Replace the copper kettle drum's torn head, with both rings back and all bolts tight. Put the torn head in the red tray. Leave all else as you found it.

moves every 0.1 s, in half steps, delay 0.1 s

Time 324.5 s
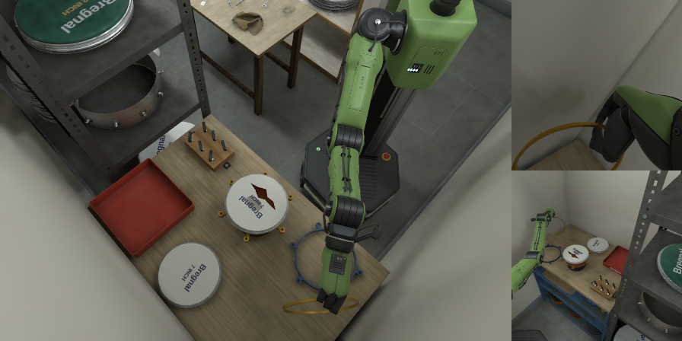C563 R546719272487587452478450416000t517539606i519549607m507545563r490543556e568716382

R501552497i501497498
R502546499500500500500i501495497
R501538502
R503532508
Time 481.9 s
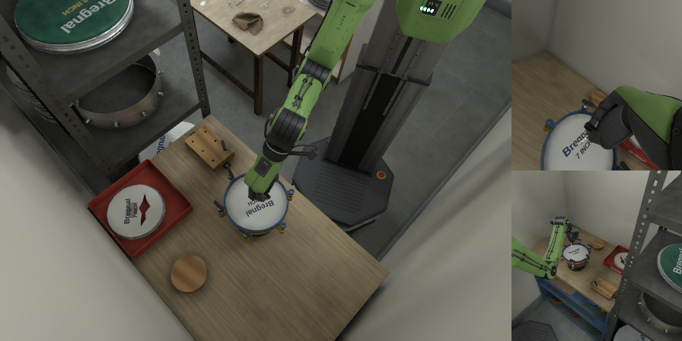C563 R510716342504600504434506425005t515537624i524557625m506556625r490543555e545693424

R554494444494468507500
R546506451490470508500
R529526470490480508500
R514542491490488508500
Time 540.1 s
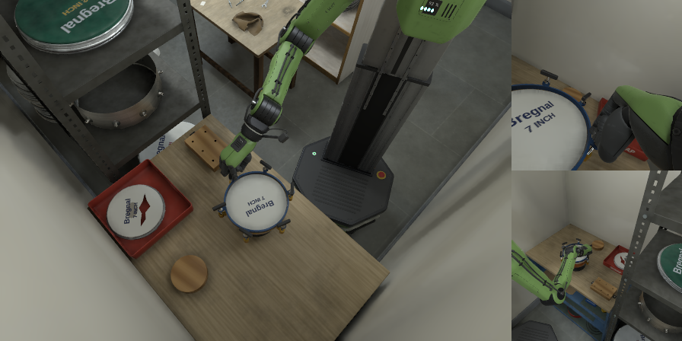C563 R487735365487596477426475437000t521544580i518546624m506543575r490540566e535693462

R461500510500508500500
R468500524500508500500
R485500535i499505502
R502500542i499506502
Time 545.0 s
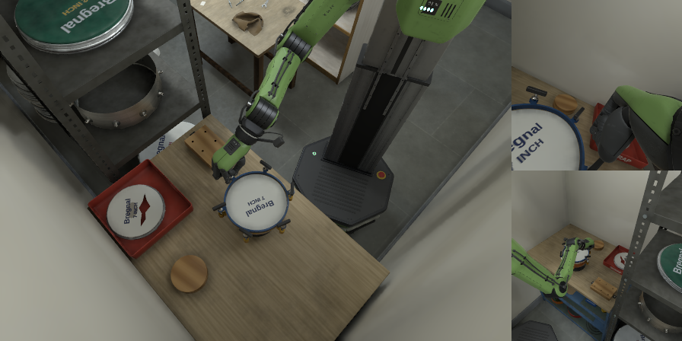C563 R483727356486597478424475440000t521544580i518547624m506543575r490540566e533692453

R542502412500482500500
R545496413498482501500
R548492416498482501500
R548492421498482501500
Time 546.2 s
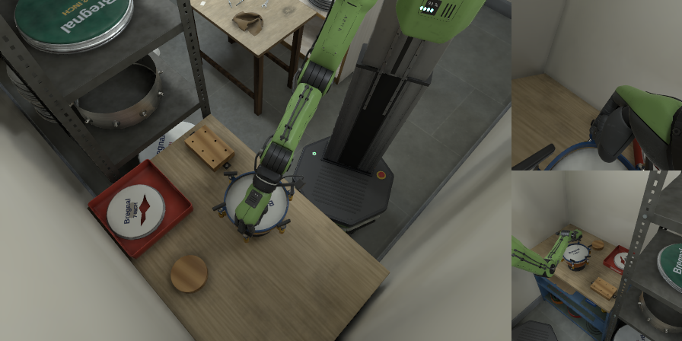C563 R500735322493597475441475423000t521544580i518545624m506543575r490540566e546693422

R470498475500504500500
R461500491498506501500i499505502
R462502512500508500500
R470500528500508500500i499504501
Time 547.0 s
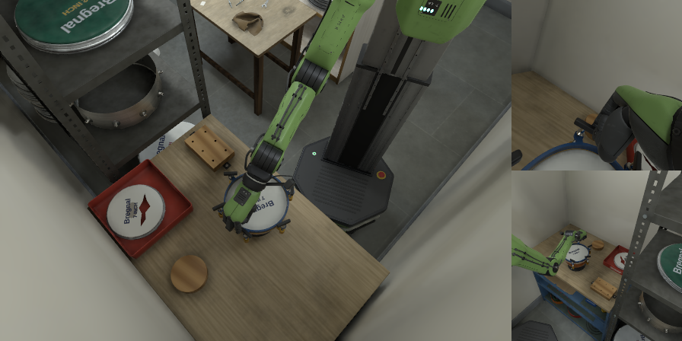C563 R492735326491596475437475427000t521544580i516554626m506543575r490540566e542691422

R538502499500492500500i501495498
R538500482500492500500i501494498
R528500466500492500500i501494498
R513498455i500497499
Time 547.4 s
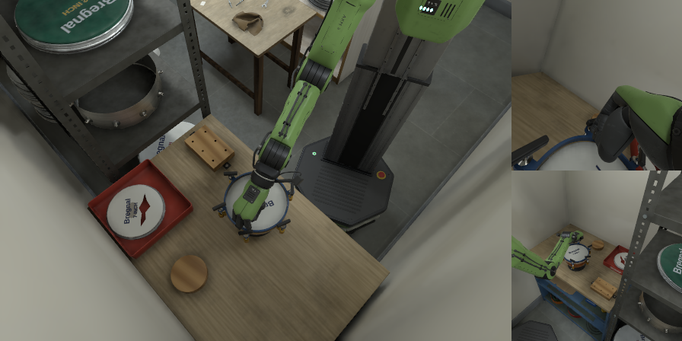C563 R499735326492596475440475424000t521544580i517547624m506543575r490540566e545694425

R492498456i500499500
R473500467500502500500i500500501
R462500488500506500500
R458498509500508500500i499504501
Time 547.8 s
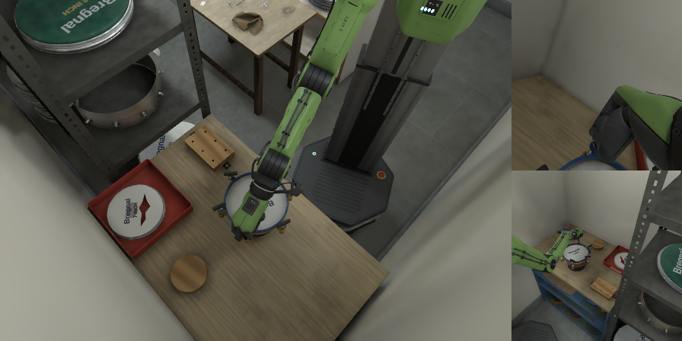C563 R498735318492596475441475423000t521544580i518542622m506543575r490540566e545690417

R467498525500508500500
R481500537500506500500i499503501
R501502542i499504501
R518502538i499504501
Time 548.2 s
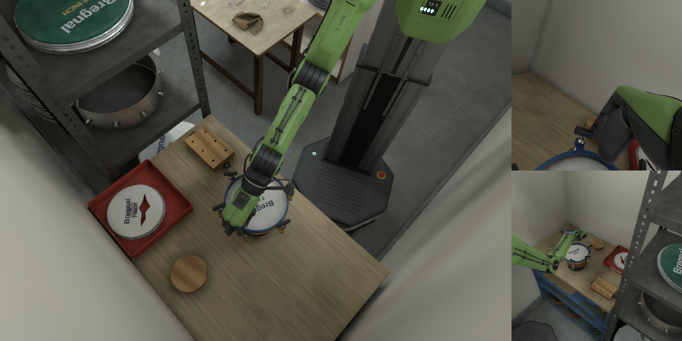C563 R491735323491596475437475427000t521544580i517547624m506543575r490540566e542690419

R532500524500496500500i499503501
R541500506500494500500
R539500484500492500500
R531500467500492500500i500498499
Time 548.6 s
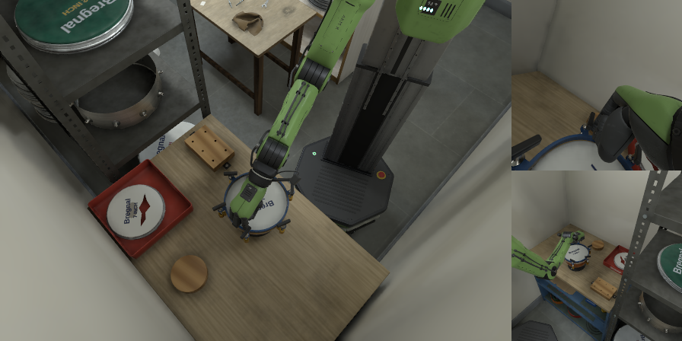C563 R497735327491596475439475425000t521544580i516552626m506543575r490540566e544693425

R514498457i500498499
R496498455i500501500
R477498466i499502501
R464500483500504500500
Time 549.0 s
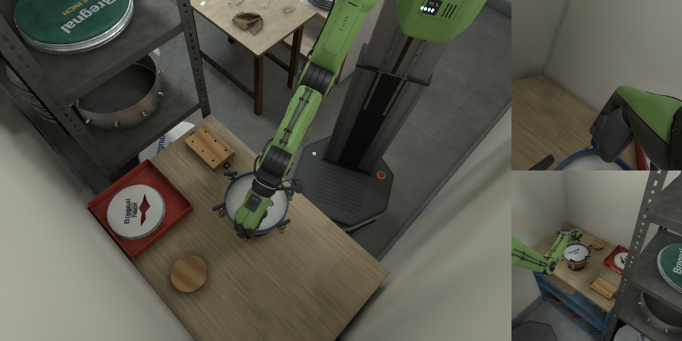C563 R499735319492596475441475423000t521544580i518544623m506543575r490540566e546691419

R459500504500508500500
R463500522500508500500i499504501
R479500535500506500500i499505501
R496500542500504500500i499502501
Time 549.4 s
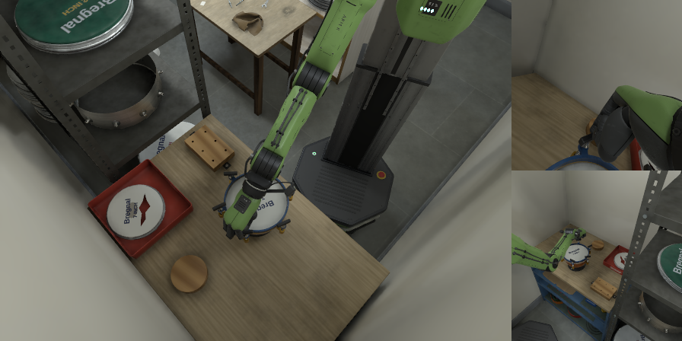C563 R492735320491596475437475426000t521544580i517549625m506543575r490540566e542689417

R516500537i499505501
R529500526500498500500i500497499
R537500508500494500500
R541500489500492500500i501492498
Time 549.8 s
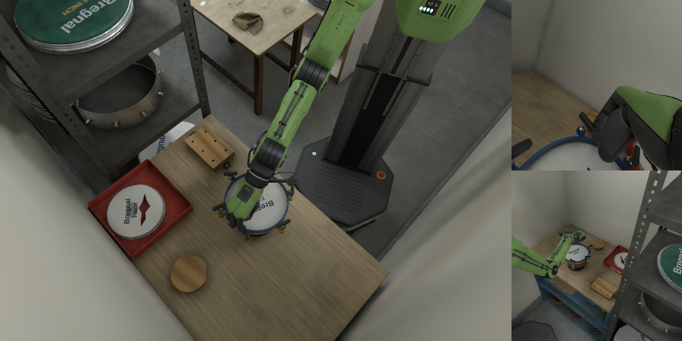C563 R494735327491596475437475426000t521544580i516557627m506543575r490540566e543693425

R534500471500492500500i501492498
R523498458500494500500i501494498
R502496452i500498499
R486498461
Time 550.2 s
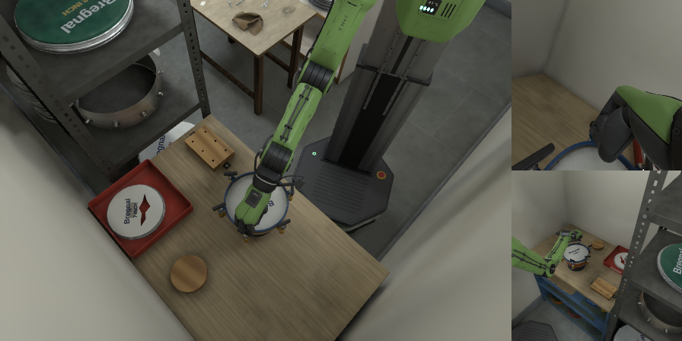C563 R500735323492597475441475423000t521544580i518544623m506543575r490540566e546693422

R484500478
hold
R496500501
hold
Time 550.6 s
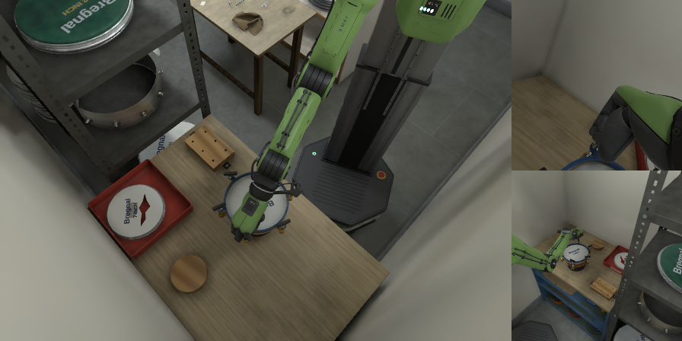C563 R498735318492596475441475423000t521544580i518543622m506543575r490540566e545690416

Ri500501500
R494500502
R480500503500504500500
R468500505500506500500
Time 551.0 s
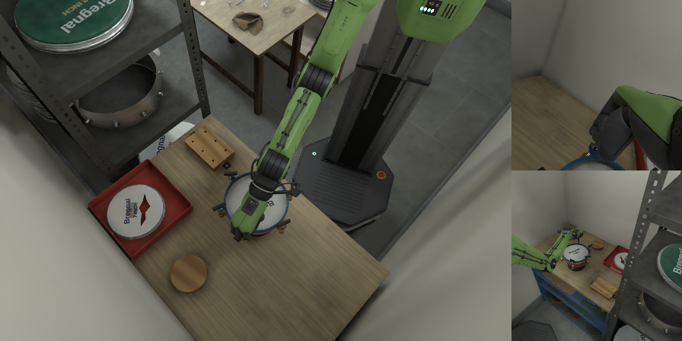C563 R497735318492596475441475423000t521544580i518542622m506543575r490540566e545690416

R466500519500508500500
R475500530500508500500i500501501
R492502541
R509500542i500497499
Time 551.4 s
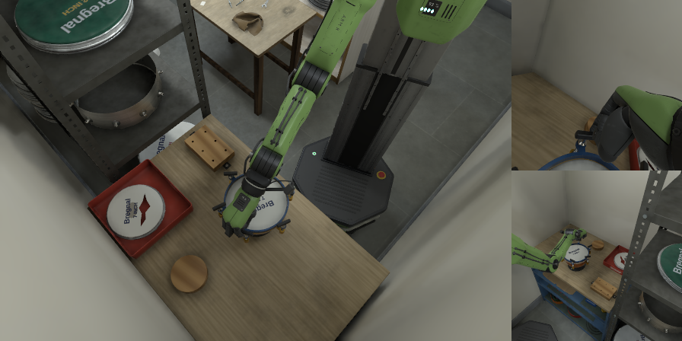C563 R491735322491596475437475427000t521544580i518547624m506543575r490540566e542689418

R528502530500498500500i500494498
R539500513500494500500i501494497
R540500492500492500500i502491496
R532500476500492500500
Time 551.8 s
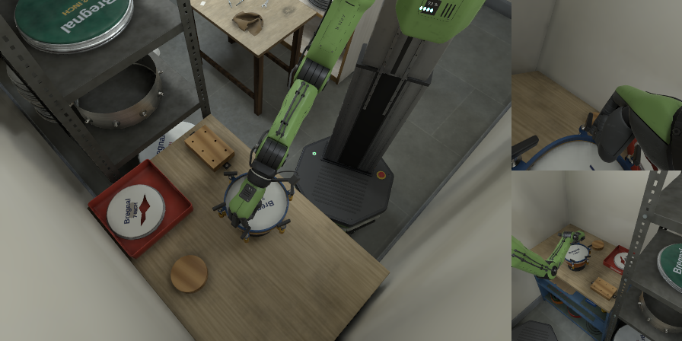C563 R496735327491596475439475425000t521544580i518543623m506543575r490540566e544693425

R515500465
R502500465
R497498475
R497500492500500500500
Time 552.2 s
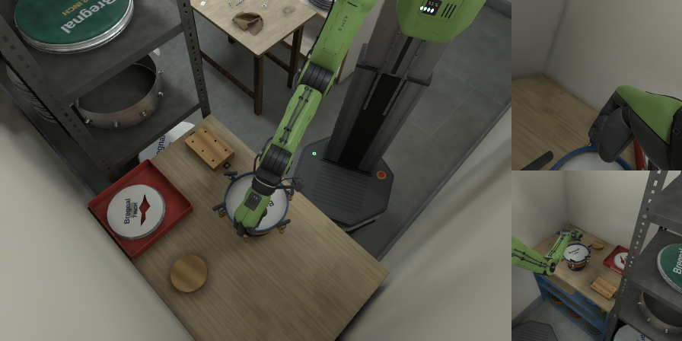C563 R499735321492596475441475423000t521544580i519537619m506543575r490540566e546692420

Ri499502501
Ri499503501
Ri499503501
hold
R498502501i499503502
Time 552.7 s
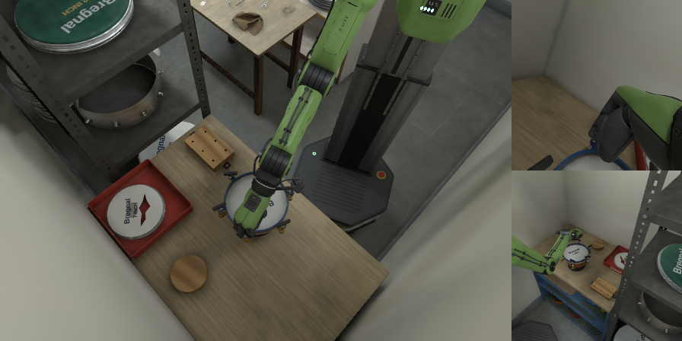C563 R499735320492596474441475423000t521544580i519538620m506543575r490540566e546691419

R496502501
hold
R497502499
Ri499504502
hold
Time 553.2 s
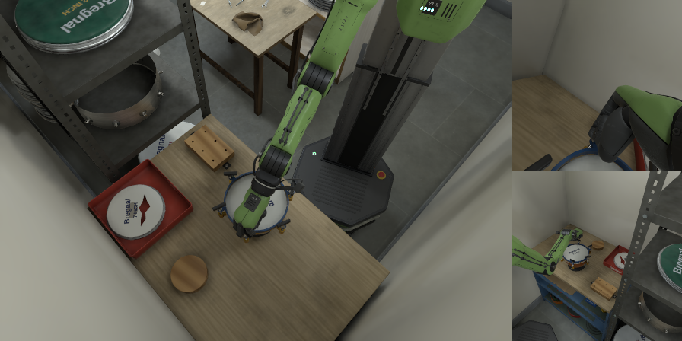C563 R499735321492596474441475423000t521544580i519538620m506543575r490540566e545691419

Ri498505502
hold
Ri498505502
R493502492i498505502
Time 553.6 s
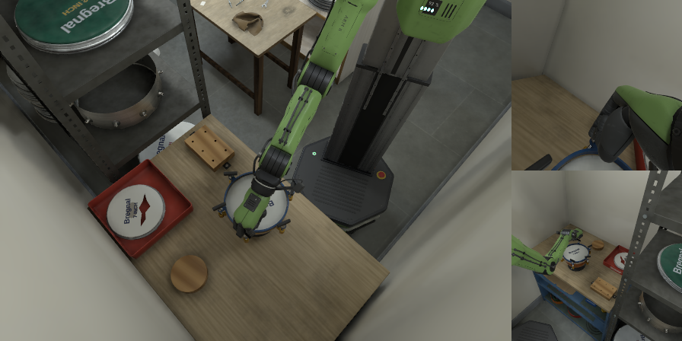C563 R499735320492596475441475423000t521544580i519539620m506543575r490540566e545691419

R482502479500502500500i498505502
R478502476
R484500485i498506503
hold
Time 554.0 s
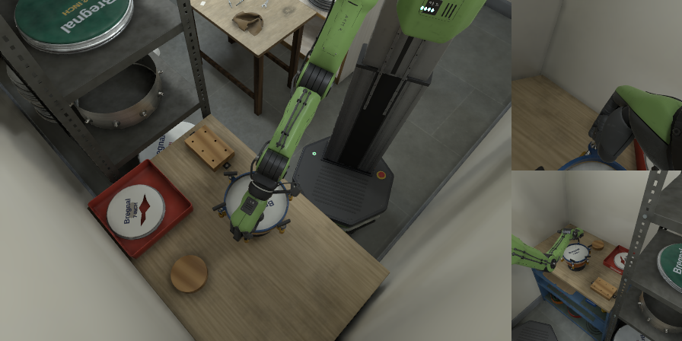C563 R497735318492596475440475424000t521544580i519538620m506543575r490540566e544689416

hold
hold
hold
hold
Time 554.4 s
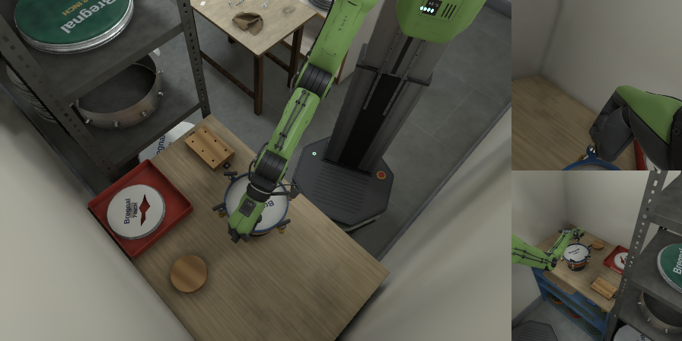C563 R496735317492596475440475424000t521544580i518542622m506543575r490540566e544689415

hold
R489500504500502500500
R478500510500504500500
R482500509
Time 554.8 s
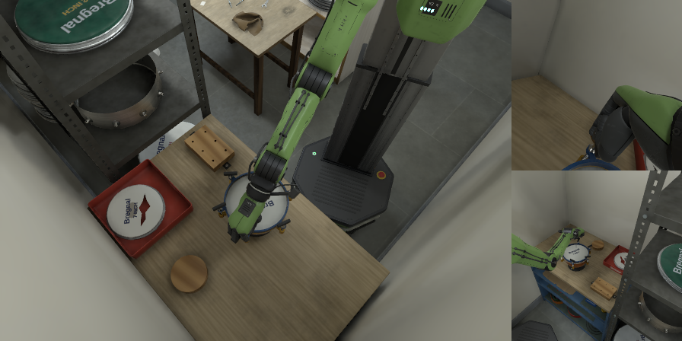C563 R495735317492596475440475424000t521544580i518542622m506543575r490540566e543689415

hold
hold
R493500522500502500500
R492500535500504500500
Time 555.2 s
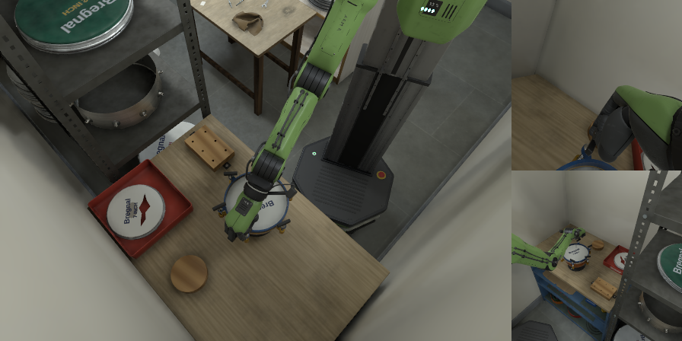C563 R493735318491596475439475425000t521544580i518542622m506543575r490540566e542688415

R490502531
Ri500497499
Ri500496498
R490504521i500495498
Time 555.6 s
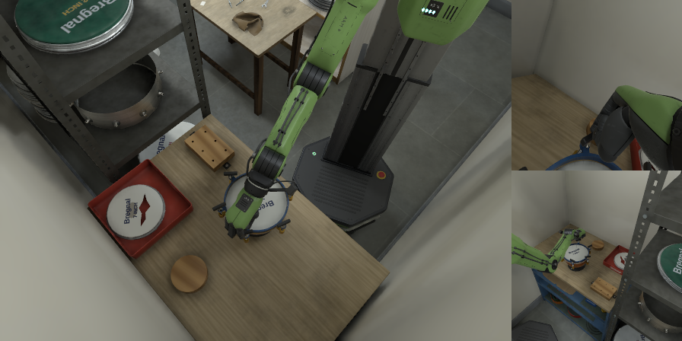C563 R493735320491596474438474426000t521544580i517549625m506543575r490540566e542690419

hold
Ri500495498
R488502515i500494497
R490494497i501492497
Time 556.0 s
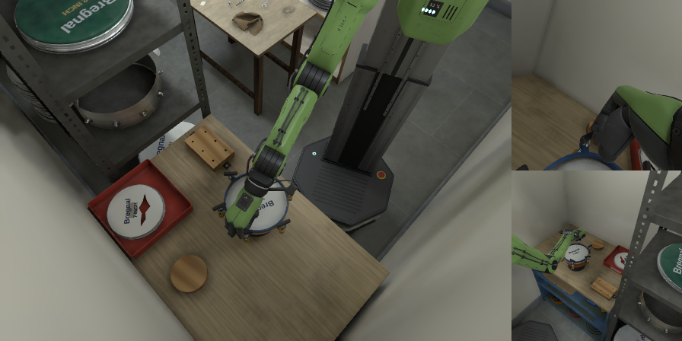C563 R493735320491596474438474426000t521544580i517551625m506543575r490540566e542690419

R492482484502498499500i502486495
R495462493500500500500i502487495
R501452515500502500500i502490495
R504478552501504502500i499503501
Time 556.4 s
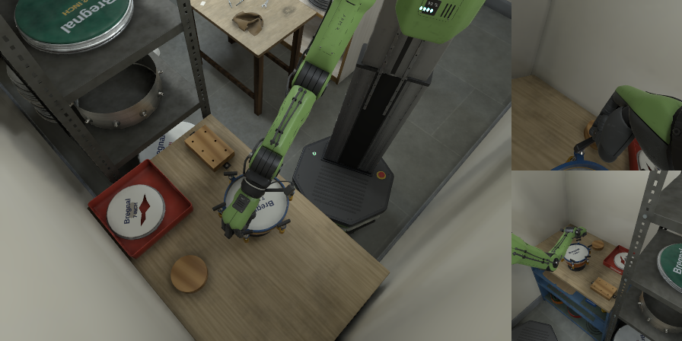C563 R491731319491596475438475426000t521544580i519540621m506543575r490540566e541688417

R506508585501506502500i498508504
R509522607501506502500i498509504
R513518612501504502500i499505502
R523510611
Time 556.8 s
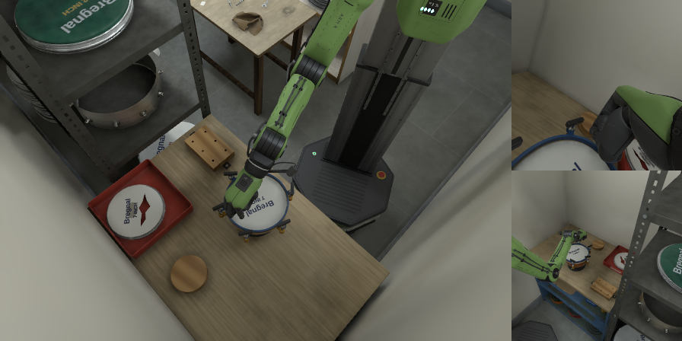C563 R493730335489596475435474428000t521544580i517546624m506543575r490540566e542694433

R535504607
R546496602500498500500
R553490598500496500500
R560484593499494498500
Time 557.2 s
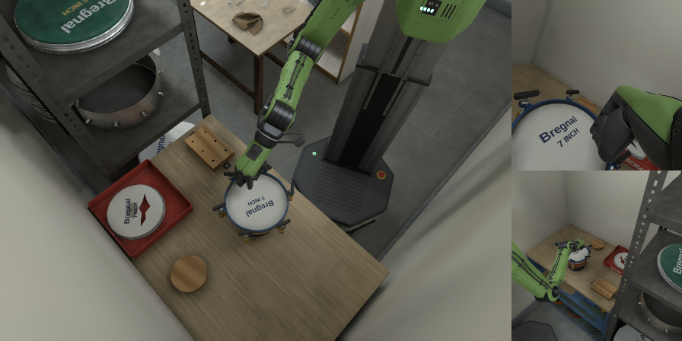C563 R500730358487596475435473429000t521544580i517546624m506543575r490540566e542697458

R561484586501494496500
R552500566501492496500
R539520543501492497500
R522538520501494497500
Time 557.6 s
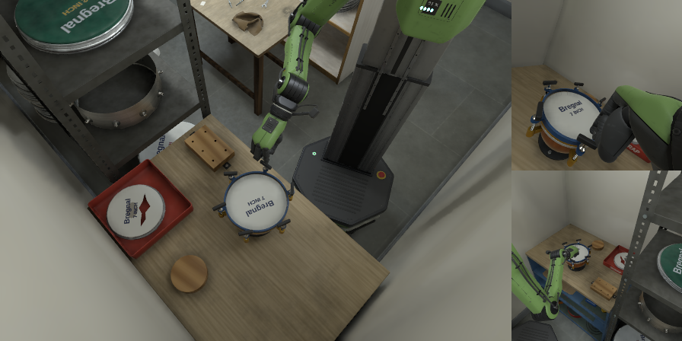C563 R510727374490596474438474426000t521544580i517546624m506543575r490540566e542692479

R510544503502496499500
R505532483500498500500
R504512469
R491500465500502500500
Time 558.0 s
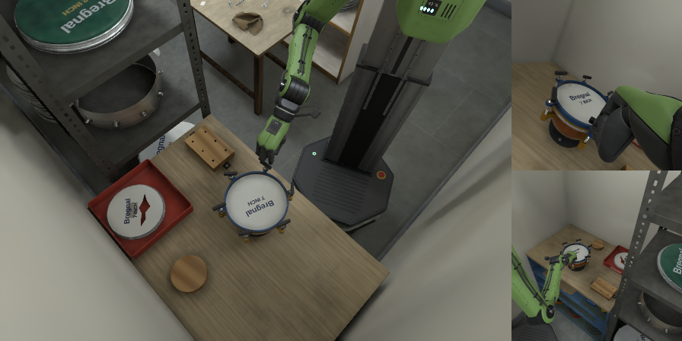C563 R514735378492596475441475423000t521544580i517546624m506543575r490540566e547693481

R476498470500506500500i500502501
R464498483500508500500i500503501
R460500502500508500500i499503501
R467502521500506500500i499505502
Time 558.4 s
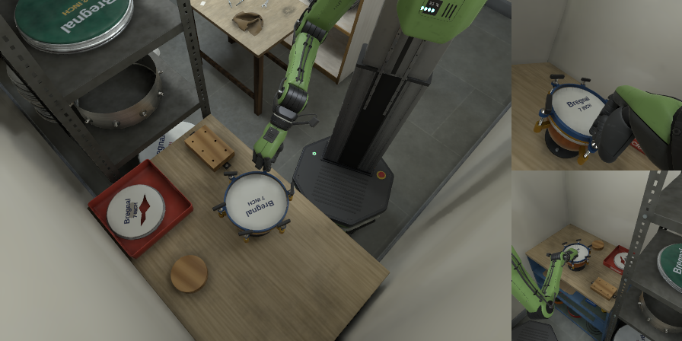C563 R511735371491596475438475426000t521544580i518544623m506543575r490540566e546695474

R477502536i499505502
R496500542500500500500i499503501
R514498538500496500500
R528500524500492500500
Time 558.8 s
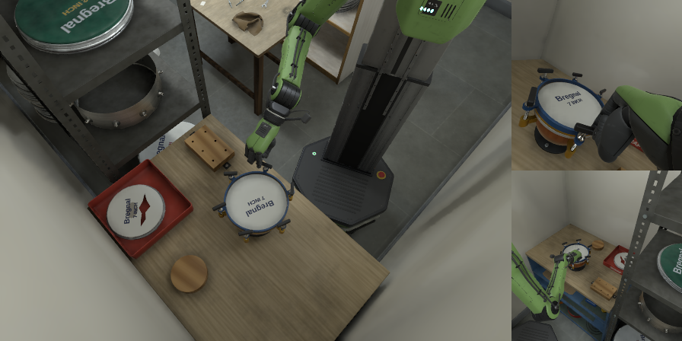C563 R506735377491596475436475427000t521544580i517552626m506543575r490540566e541691480

R538500510500492500500
R539500490500494500500
R533498473500496500500i500496499
R518496457i501496499
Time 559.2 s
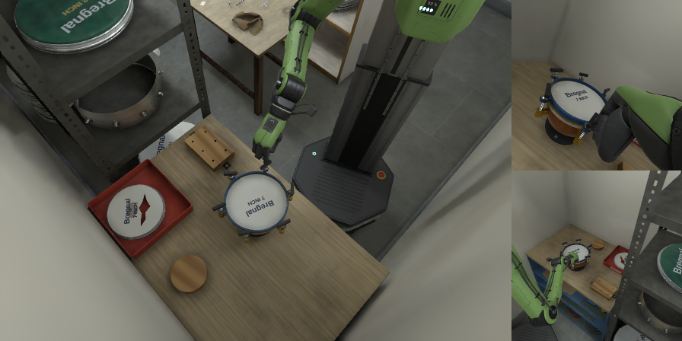C563 R512736380492596475440475424000t521544580i517552626m506543575r490540566e544691483

R502498452500500500500i500499500
R480500463500504500500
R465500479500506500500i499503501
R460500500500508500500i499505502
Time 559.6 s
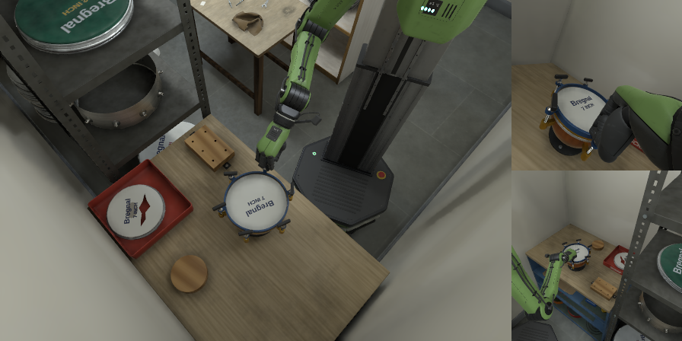C563 R513735372492596475440475424000t521544580i518543623m506543575r490540566e548696475

R464500519500508500500i499505502
R478500534
R493500539500500500500i499502501
R509500537500496500500
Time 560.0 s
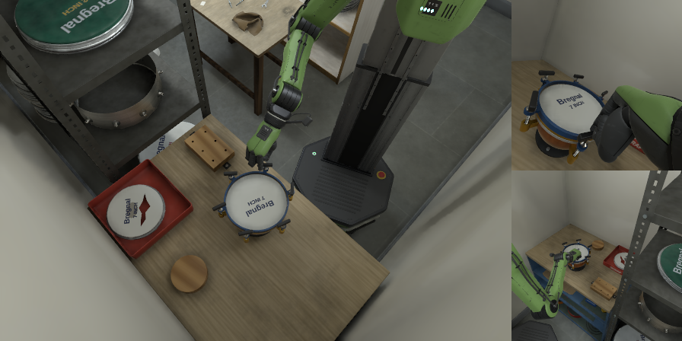C563 R506735374491596475436475427000t521544580i517550625m506543575r490540566e542693477

R526500529500492500500i500499500
R536500512500492500500i500498499
R540500494500494500500i500496499
R533498475500496500500i500498499
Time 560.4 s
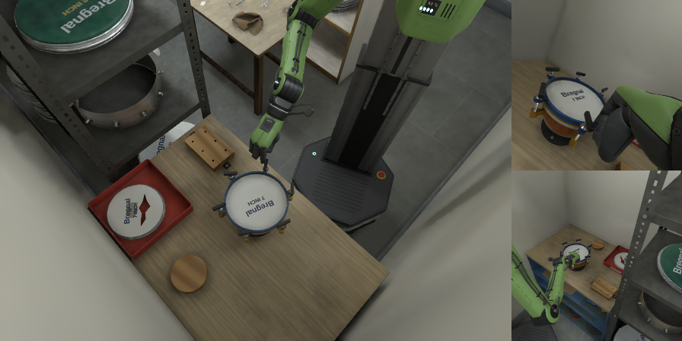C563 R510735380492596475439475425000t521544580i516553626m506543575r490540566e542690484

R522498460i500499500
R503498456i500499500
R484500461500504500500i500501500
R470500475500506500500i500501500
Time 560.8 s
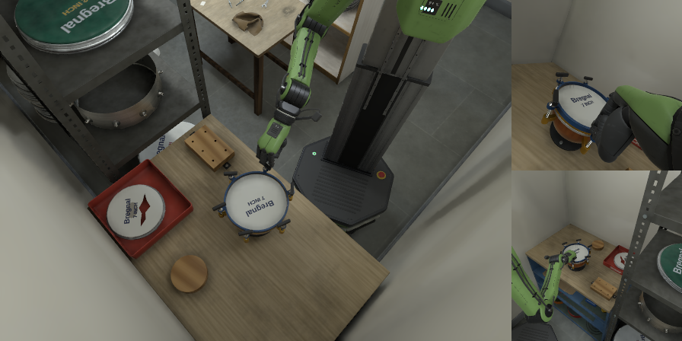C563 R514735374492596475440475424000t521544580i518545624m506543575r490540566e548695478

R461500493500508500500i500502501
R462500514500508500500
R470500528i499502501
R488500538i499503501
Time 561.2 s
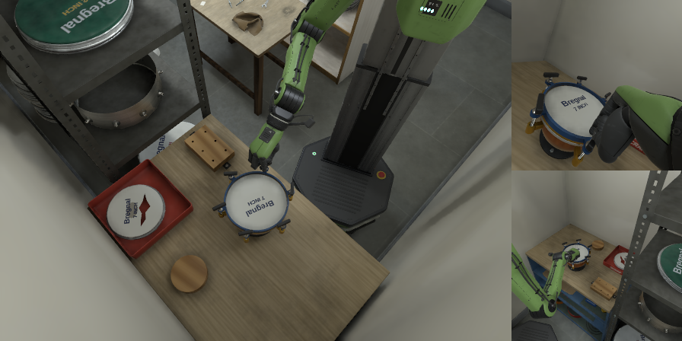C563 R508735372491596475437475427000t521544580i518545624m506543575r490540566e544694475

R506500540500496500500i499502501
R522500532500494500500
R534498517500492500500i500498499
R539498496500492500500i500497499
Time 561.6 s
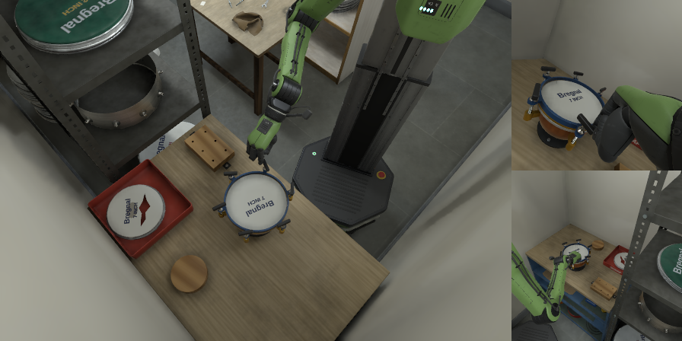C563 R508735379491596475438475426000t521544580i517551626m506543575r490540566e541690483

R537500480
R524498466
R510498458i499501500
R501500468
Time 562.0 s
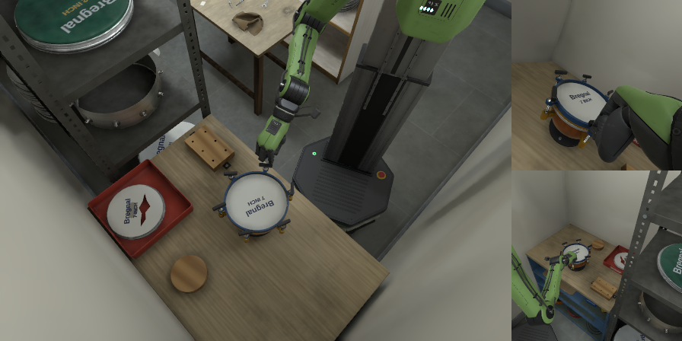C563 R514735378492596475440475424000t521544580i518546624m506543575r490540566e547694480

Ri499502501
R499500498i499505502
Ri499503501
R497500499i499506502
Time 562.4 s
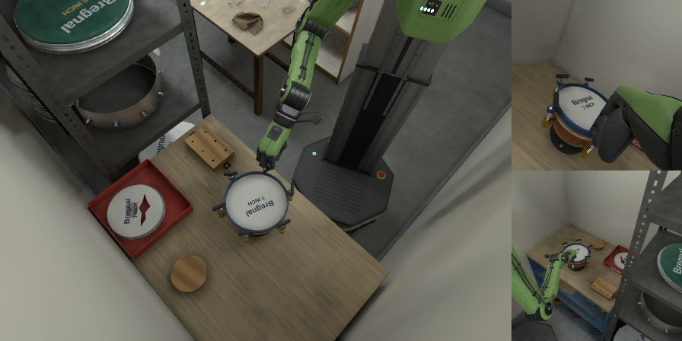C563 R514735373492596475441475424000t521544580i518544623m506543575r490540566e549695476

R484500491500504500500
R470500483500506500500
R461500493500508500500i499506502
R460500508500508500500
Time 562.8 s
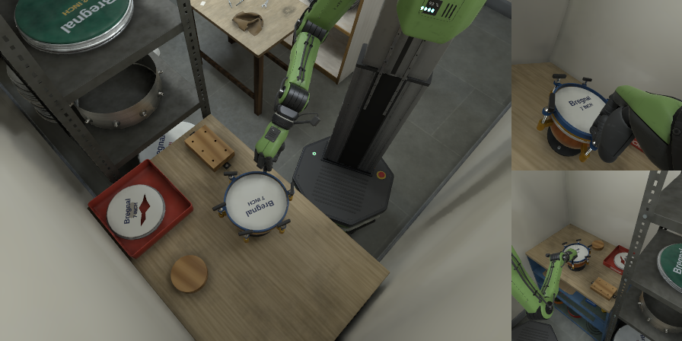C563 R513735372492596475439475425000t521544580i518546624m506543575r490540566e547696474

R469500526i499504501
R484500538
R504500539500498500500i499500500
R521500533500494500500
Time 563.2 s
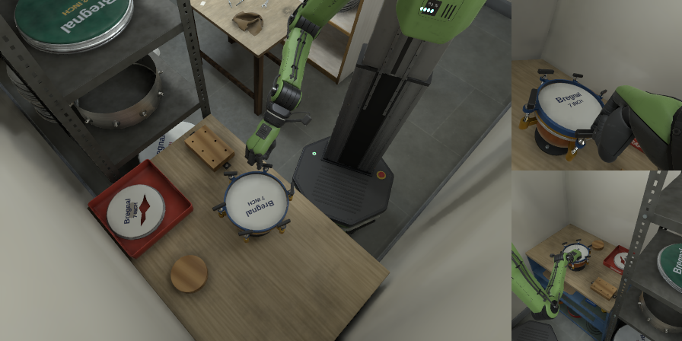C563 R506735374491596475436475427000t521544580i517551626m506543575r490540566e542692478

R532498518500492500500i500498499
R537498503500492500500i500498499
R534498483i501494498
R526498467i501494498
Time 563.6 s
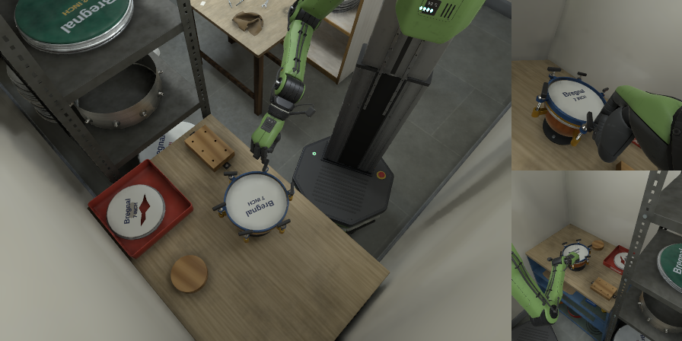C563 R511735380492596475440475424000t521544580i516554626m506543575r490540566e543691484

R512498457i500496499
R496500461i499503502
R491500476500502500500i499503502
R494500489i499505502
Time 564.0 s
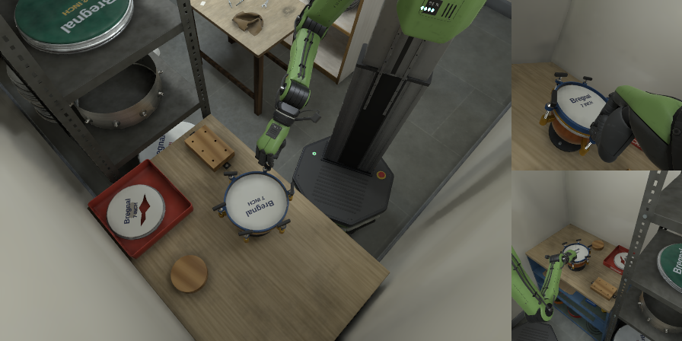C563 R514735374492596475440475424000t521544580i518543623m506543575r490540566e548695477

hold
R497500499i498507502
Ri498507502
hold
